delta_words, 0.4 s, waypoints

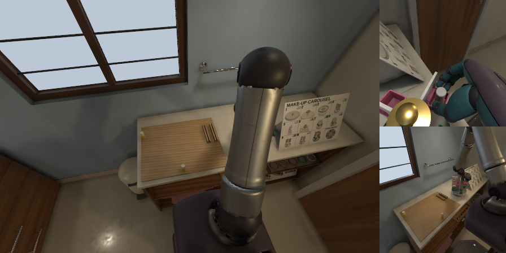R 390 642 479, 33 87 36, 77 -2 -64, 25, tips 15 27 124, 24 67 125, 6 68 125, -10 42 59, -22 41 54. Base. Head -11 52. Camera 852, 0 79 61, 100 0 0

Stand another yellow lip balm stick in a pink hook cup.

R up 8 open 4t500497500i500502500m500501500r500500504l500500503 B500500500 E501500
